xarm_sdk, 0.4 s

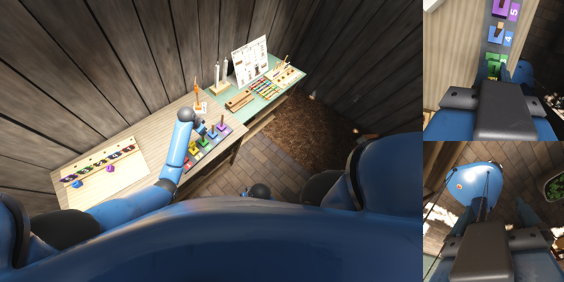R 150 -204 856, 1 0 -100, 0 -100 0, 94. L 530 -17 968, 20 -27 -94, -80 -60 0, 25. Base. Camera 94 -9 1648, 47 -7 -88, -14 -99 0
right.set_servo_cartesian([149.8, -204.4, 855.7, -180.0, -0.3, -0.1])
right.set_gripper_position(850)
left.set_servo_cartesian([529.5, -17.1, 967.9, -179.8, -19.6, -53.3])
left.set_gripper_position(229)
base.move(0.0, 0.0, 0.0)

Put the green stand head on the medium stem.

right.set_servo_cartesian([149.8, -204.5, 855.7, -179.9, -0.3, -0.1])
left.set_servo_cartesian([529.7, -17.5, 958.0, -179.7, -19.5, -53.4])
left.set_gripper_position(132)
